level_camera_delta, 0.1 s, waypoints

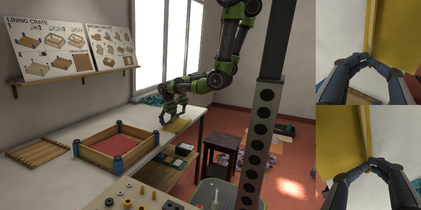R 147 512 1370, -27 95 14, -84 -30 45, 0, tips 0 -6 143, 12 8 145, -12 9 146. L 54 512 1193, -27 95 14, 84 30 -45, 0, tips 0 5 143, 12 -7 146, -12 -7 145. Base. Camera 553, 1 31 95, 100 -2 0

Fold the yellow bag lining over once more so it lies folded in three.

R492518506499500497500t500508496i500494498m500492496 L491517505499500497500t500491496i500509497m500508497 B500500500
